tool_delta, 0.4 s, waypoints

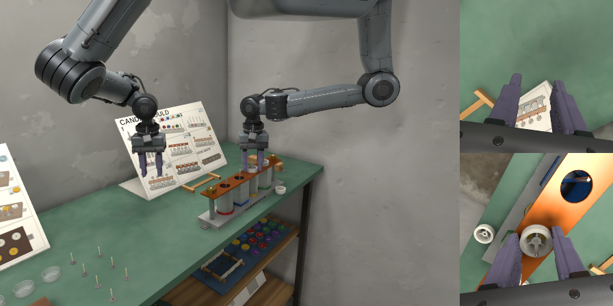R 75 405 942, 0 100 1, -100 0 -10, 39. L -246 390 869, 0 100 0, -100 0 -4, 37. Base. Camera 521, 0 35 94, 100 0 0

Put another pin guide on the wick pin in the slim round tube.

R500500500500500500515 B500500500
